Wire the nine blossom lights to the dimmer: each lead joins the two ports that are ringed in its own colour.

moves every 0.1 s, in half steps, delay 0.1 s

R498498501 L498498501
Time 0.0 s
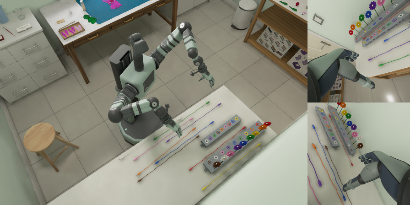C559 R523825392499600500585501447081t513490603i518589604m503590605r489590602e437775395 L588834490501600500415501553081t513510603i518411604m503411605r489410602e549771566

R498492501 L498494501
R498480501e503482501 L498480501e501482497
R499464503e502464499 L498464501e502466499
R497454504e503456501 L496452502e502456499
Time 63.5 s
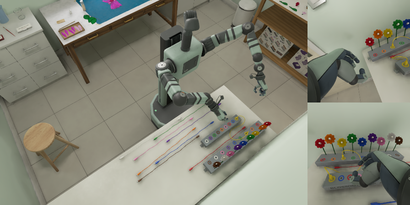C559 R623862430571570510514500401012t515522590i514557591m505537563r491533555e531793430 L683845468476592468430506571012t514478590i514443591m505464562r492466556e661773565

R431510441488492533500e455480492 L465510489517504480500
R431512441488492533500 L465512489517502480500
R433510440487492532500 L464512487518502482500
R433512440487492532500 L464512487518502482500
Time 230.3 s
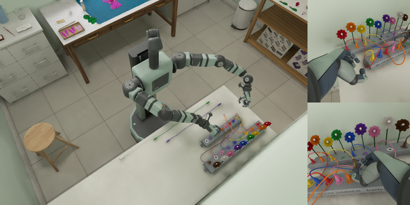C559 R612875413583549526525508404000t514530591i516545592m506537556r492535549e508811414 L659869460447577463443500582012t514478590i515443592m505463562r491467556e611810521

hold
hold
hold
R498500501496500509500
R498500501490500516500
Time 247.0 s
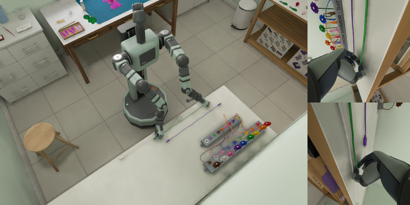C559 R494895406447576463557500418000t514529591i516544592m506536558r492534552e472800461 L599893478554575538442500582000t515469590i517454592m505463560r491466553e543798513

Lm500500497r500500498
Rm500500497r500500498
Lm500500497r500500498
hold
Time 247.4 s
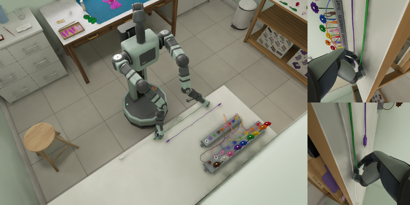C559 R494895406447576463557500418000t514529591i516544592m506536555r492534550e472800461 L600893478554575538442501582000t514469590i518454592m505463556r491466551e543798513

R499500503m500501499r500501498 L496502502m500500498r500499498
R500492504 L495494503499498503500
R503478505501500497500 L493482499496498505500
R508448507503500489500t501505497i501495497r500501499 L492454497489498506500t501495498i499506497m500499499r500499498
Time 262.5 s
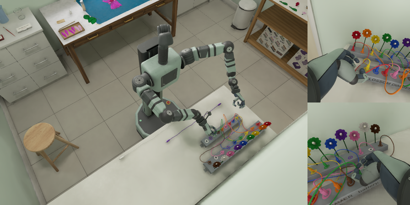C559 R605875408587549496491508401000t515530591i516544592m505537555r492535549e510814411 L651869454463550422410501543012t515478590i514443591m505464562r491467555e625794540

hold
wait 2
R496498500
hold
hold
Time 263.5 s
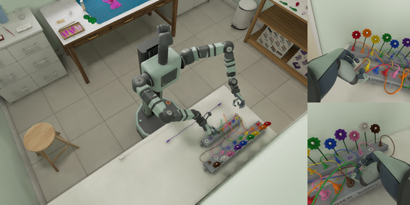C559 R605875406587549496491508401000t515530591i516544592m505537555r492535549e510814411 L650869454463550421409500542012t515478590i514443591m505464562r491467555e625794540

R498506496
R496506500
R496504502
R497502504
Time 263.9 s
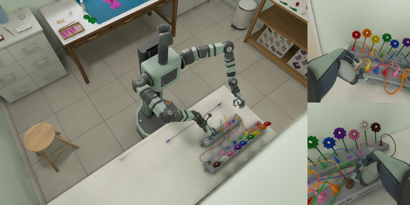C559 R605877405587549496491508401000t515530591i516544592m505537555r492535549e511814411 L650869454463550422409500542012t515478590i514443591m505464562r491467555e625794540

R496502505
R493502504
R491500500
R495500498
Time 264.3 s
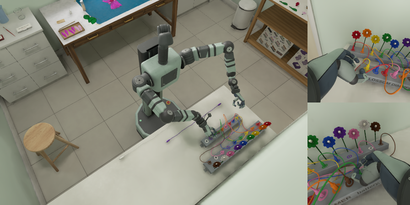C559 R605878406587549496491508401000t515530591i516544592m505537555r492535549e511815412 L650869454463550421409500542012t515478590i514443591m505464562r491467555e625794540

R496502497
R496502502
R496502505m500500501
R494504505t500504498i501495497
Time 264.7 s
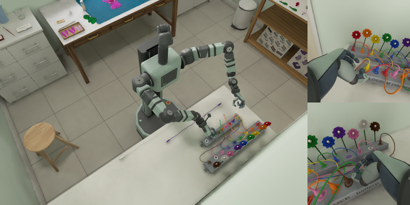C559 R605878406587549496491508401000t515530591i516544592m505537555r492535549e511815411 L650869454463550421409500542012t515478590i514443591m505464562r491467555e625794540

R493506504t500505498m500500499r500500499
Rt500506497i501494496m500500498
Ri501493496r500501498
Rt501507497m500500498
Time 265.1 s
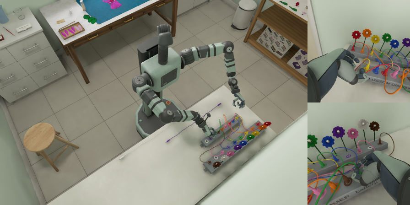C559 R604879406587548496491508401000t515530590i516544592m505537554r492535548e510815411 L650869454463550421409500542012t515478590i514443591m505464562r491467555e625794540

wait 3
R496504502
R496510502
R496516502
R496520505
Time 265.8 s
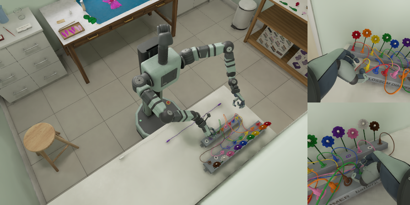C559 R604879406587548496491508401000t515530590i516544592m505537553r492536547e511815411 L650869454463550421409500542012t515478590i514443591m505464562r491467555e626794540

R494524505
R494524505
R493530508
hold
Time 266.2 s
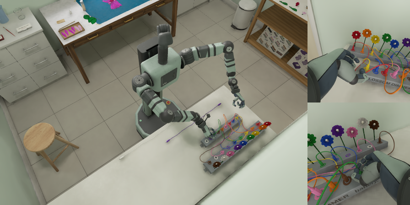C559 R604881406588547495491507401000t515530590i516544592m505537553r492536547e511816412 L650869454463550421409501542012t515478590i514443591m505464562r491467555e626794540

R493528508
R494520505
R493510504
R495504503
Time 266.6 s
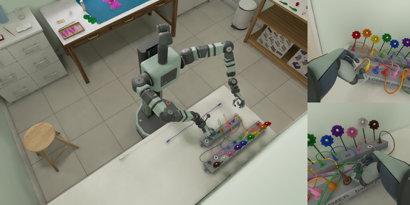C559 R604881406588547495491507401000t516530590i516544591m505537553r492536547e511816412 L650869454463550421409501542012t515478590i514443591m505464562r491467555e626794539

R496500502
hold
hold
R496498500t500505497i501495496m500500501 L496498505505500497500
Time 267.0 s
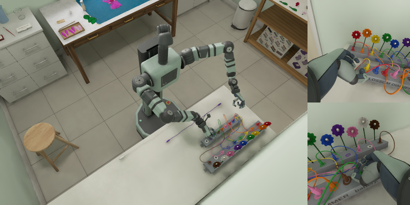C559 R604880406587549496491508401000t515530590i516544592m505537553r492536547e511816412 L650869454463550422409500543012t515478590i514443591m505464562r491467555e625794540

R496496500t500500499i500502498m500501503r500498503 L494498505508502494500e499490503
R492494502t499493501i499510499m500499508r500498506 L490498507512504489500
R486488503t499492501i498512500m500500505r500500506e488500490 L488500511518506486500
R474478502r500500505 L488500511519506484500
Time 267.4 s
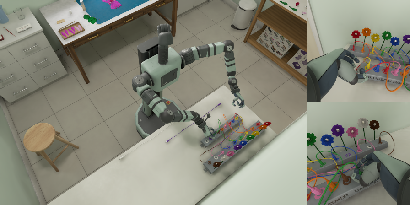C559 R604880406587549496491508401001t515529590i516547591m505537556r492535550e511815412 L650869455465556425410502544012t515478590i514443591m505464562r491467555e625791540

R463466503m500500502r500499503 L488500511520506483500
R455446510i500501500m500500503 L486500512520506483500
R455432517 L487500514520506483500
R456430523500500504500m500500502 L487500514522506482500
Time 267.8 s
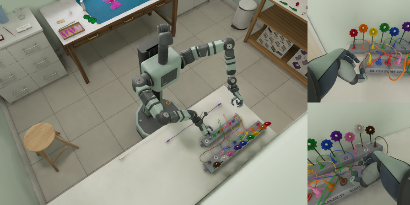C559 R597872407587549496491508401012t514522591i514557592m505537561r492534555e503813406 L647870458470571436413506549012t515478590i514443591m505464562r491467555e623784538

R458440524497496511500 L486500512522506482500
R454464511493492517500 L487502514520506483500
R450488499490490523500 L487502514520506483500
R447502494488488529500 L486502512520506483500
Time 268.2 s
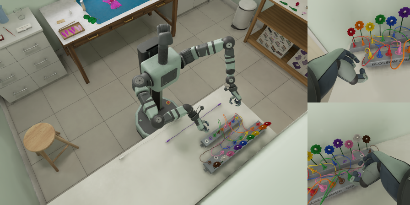C559 R587860411584555498494505400012t514522591i514557592m505537562r492534555e495817403 L645871461478584450416510554012t515478590i514443591m505464562r491467555e621776533

R445508490487486532500e485482492 L486502512520506483500
R445510490488486533500e491456491 L486502512522506482500
R445510490488488533500e497442490 L486502512522506482500
R445510490487488532500e496438493 L486502512520506483500
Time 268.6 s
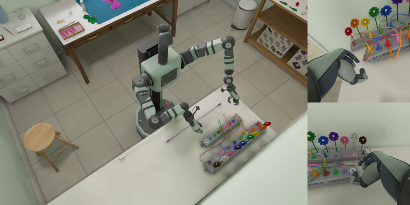C559 R575862409569573500505495400012t514522591i514557592m505537563r492534555e492814401 L643873464488593465420512559012t515478590i514443591m505464562r491467555e618770527

R447512489487486532500e491438496 L487502514520506483500
R447510489488486533500e493440499 L486502512520506483500
R445510490488486533500e497442504 L486504512520506483500
R446512492487486532500e499444507 L486504512522506482500
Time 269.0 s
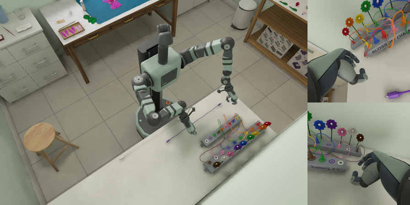C559 R563866406549587498517488402012t514522591i514557592m505537563r492534555e490800400 L641873467500598481425512565012t515478590i514443591m505464562r491467555e614766520

R448512491487486532500e504444512 L486502512522506482500
R448512491488488533500e507446514 L486502512520506483500
R446512492488488533500e508450516 L486504512520504483500
R448512491489486531500e514454522 L487506514520504483500
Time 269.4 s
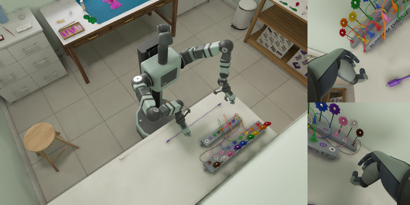C559 R551869404527596493531484406012t514522591i514557592m505537563r492534555e491787402 L639875470513599496429512570012t515478590i514443591m505464562r491467555e610763510

R448514491487486532500e519454524 L487504514520506483500
R448514491487486532500e525460527 L484504513522506482500
R447512494487486532500e528466528 L487504514522506482500
R446514492488488533500e524482521 L487506514520506483500
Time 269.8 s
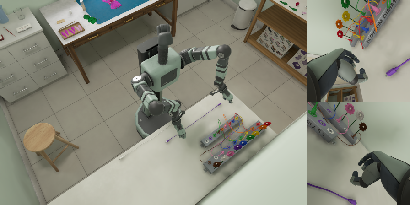C559 R538872401504599485545485412012t514522591i514557592m505537563r492534555e495777408 L636876473526596511434509574012t515478590i514443591m505464562r491467555e603762498

R449516493488488533500e525492518 L487506514520506483500
R449514493487486532500e533494524 L487504514522506482500
R446514492487486532500e530502518 L486504512522504482500
R446516492487486532500e531510516 L487506514520504483500
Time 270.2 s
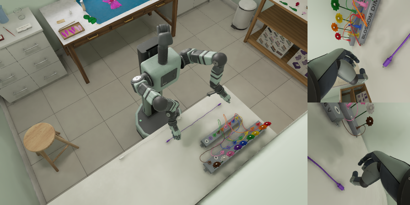C559 R526876399482595475557489419012t514522591i514557592m505537563r492534555e502774413 L634877477540588525439506579012t515478590i514443591m505464562r491467555e595766484

R449518493487486532500e542512524 L489508513519506484500
R453520493488488529500e543518523 L490512512518504486500
R460522496491490525500e542526521 L491516509512502489500
R472524499493494517500e535528516 L496518505508502494500
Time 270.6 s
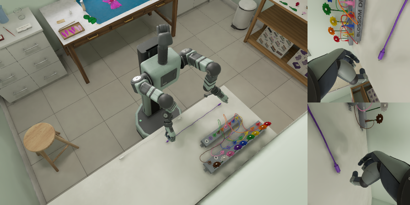C559 R514879396464586463567496426012t514522591i514557592m505537563r492534555e510777418 L632879479551579535442501581012t515478590i514443591m505464562r491467555e586775472

R484522499496496509500e527526513 L496516502504502495500
R494514501e515514508 L497510504
L496502502500500500500
hold
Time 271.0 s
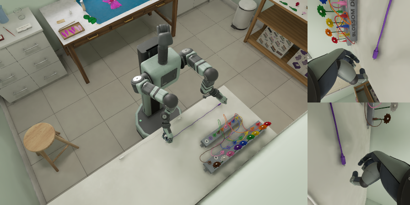C559 R510884395458581459570500429012t514522591i514557592m505537563r492534555e517782421 L632882480554575538443500582012t515478590i514443591m505464562r491467555e583781468

hold
R509512509500502500500 L486510491
R521524518498502501500 L473524483e499532489
R525532523497502504500 L465534475500498500500e502538487
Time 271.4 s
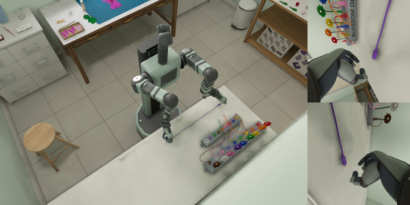C559 R511885396458581459570500428012t514522591i514557592m505537563r492534555e518783422 L630883479554576538443500582012t515478590i514443591m505464562r491467555e582782467

R526534525 L466536477e501542488
R518530518498502501500 L473530483e506540495
R507522510 L484522490e508528498
R502514504 L492516497e506520499
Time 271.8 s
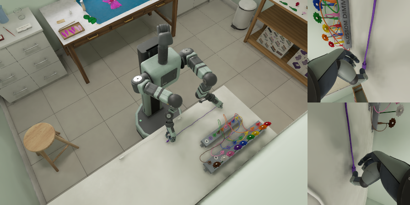C559 R516892400456579458569500427012t514522591i514557592m505537563r492534555e524792426 L624891474553576538442500581012t515478590i514443591m505464562r491467555e583790465

R499510503 L496512502e504518500
R498506501 L498508501
R498502501
Rt501500500
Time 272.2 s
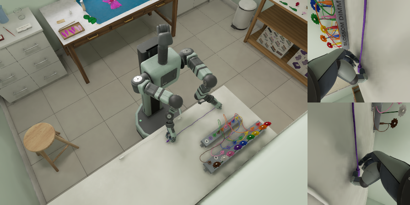C559 R517895401456579458569500427012t514522591i514557592m505537563r492534555e525795427 L623894474553575538442500581012t514478590i514443591m505464562r491467555e584794465

hold
Rt501502500i500498500 Li500501500
Rt501505500i501495500 Lt500496500i500504500
hold
Ri501495500 Li500505500
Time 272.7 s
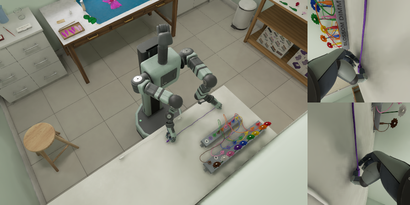C559 R517895401456579458569500427008t514525590i515554592m505537563r492534555e525795427 L623894473553576538442500581009t514476590i514445591m505464562r491467555e584794465

Ri500495500 Lt500498500i500504500
Rt500501500i500495500 Lt500498500i500504500
Rt500502500i500495500 Lt500498500i500504500
Rt500502500i500495500 Lt500498500i500504500
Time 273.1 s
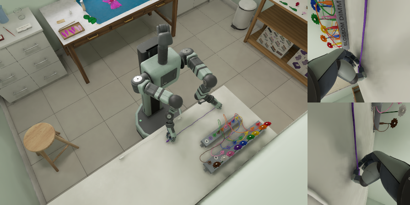C559 R517895401456579458568500427003t514527590i515549592m505537563r492534555e525795427 L623894473553576538442500581004t514473590i515449591m505464562r491467555e584794465

Rt500503500i500495500 Lt500498500i500504500
Rt500504500i500495500 Lt500497500i500504500
Rt500502500i500500501 Lt500501500i500500501
Rt501502499i501497499m500500499 Lt501498499i501502499m500500499r500500499
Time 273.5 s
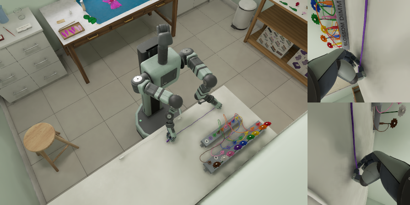C559 R517894401456579458569500427000t514529591i516545592m505537563r492534555e525795427 L623893473553576538442500581001t514472591i515451592m505464562r491467555e584794465

Rt501505497i501495497m500500497r500500498 Lt501496497i501504497m500500497r500500498
Rt501507496i501493496 Lt501493497i501507497r500500497
Ri501493496m500500497r500500497 Lm500500497
Rm500500497 Lm500500497r500500498
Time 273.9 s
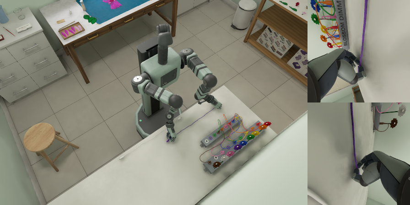C559 R517894401456579458568500427000t514530591i516545592m505537560r492534554e525795427 L623894473553576538442500581001t514472590i515451591m505464560r491466553e584794465

Rr500500498 Lr500500498
Rm500500497r500500498 Lm500500497r500500498
hold
Rm500500498r500500498 Lm500500497r500499498
R497500504m500500498r500500498 L497500504
R500492504502500499500 L496492502498498501500
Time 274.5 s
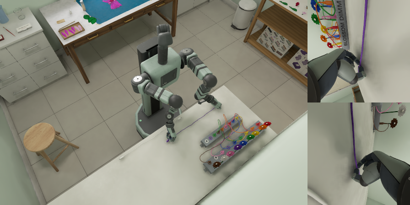C559 R517894401456579458568500427000t514530591i516545592m505537555r492534550e525795427 L623893473553576538442500581001t514472590i515452591m506464555r491466549e584794465

R503478505503500496500 L495478498496498502500m500499499r500499498
R505450506505502488500t501505498i501495498m500501498r500501499 L491452496491498505500t501495498i501504498
R509428509509504482500t501503498i501496498m500501500 L486432494485494510500t501497499i501503499m500499500r500499499
R510418506513506477500t500503499m500500501r500501500 L485422488479492516500m500500501r500500501
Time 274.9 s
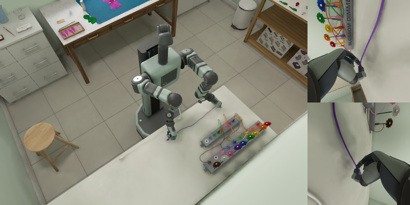C559 R518887402460583462568498426000t515530591i516544592m505538553r492534548e523788426 L622886472550579535440502580002t514472591i515452592m506463553r491465547e584787466

R510422502516506474500m500500502 L484424481473492518500t500497498m500500502r500500502
R509436495517506471500r500500501 L483438473472490519500
R507452487516506469500e391448451 L487452466472490519500
R504460482517508468500 L488460464470490520500
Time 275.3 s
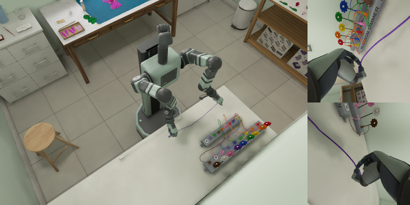C559 R521872402477594473563494423000t514530591i516544592m505538555r492535549e507767421 L618872467536591521434509575002t514472590i516452592m506463555r491465549e587766479

R503462480517508468500 L488464464470490520500
R503462480517506468500 L489464465472490519500
R504464482517506468500 L489462465472492519500
R502464483516506469500 L489462465470492520500
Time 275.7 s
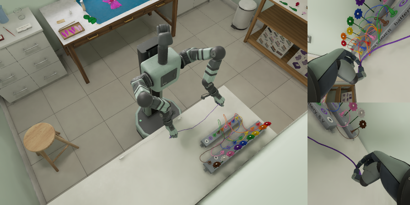C559 R523864397499599487557490418000t514530591i516544592m505538555r492535549e479761412 L615864458521598502427514567002t514472590i516452592m506463555r491465549e593757492

R504464482517506471500 L491464466470490520500e531490556
R504468482518508470500 L491468466471490522500
R504472482517508468500 L491474466470490520500t501497500i500502499m500500501
R503480485517506468500m500499501r500500501 L491482469470490520500t501497500i500502499
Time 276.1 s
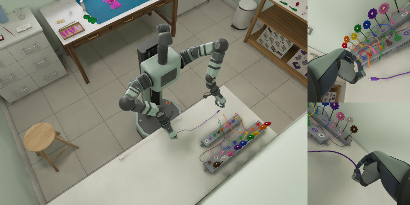C559 R525856394522598499549489414000t514530591i516544592m505538555r492535549e453765409 L613856449506598481420516558000t515469589i516455591m506463555r491465549e599754504

R502490486517506468500 L492488471472490519500t500499501i500502501m500501507r500502506
R502494486517506468500 L492492472472490519500t500497501i500503501
R504496487517506468500 L492496475470490520500
R504498487516508469500 L492496475470490520500t500496501
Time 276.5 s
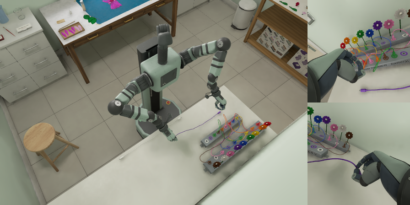C559 R527854390545589511542489410000t514530591i516544592m505537556r492535550e435777409 L610854442493591460414515548000t515467590i516457592m506464562r491467554e604756510

R501498493510506479500 L494496485480494513500t500499499i500502498
R500498500 L498498496t500498498i501504498m500500498r500499498
Lt500498498r500500498
Lm500500497r500500498
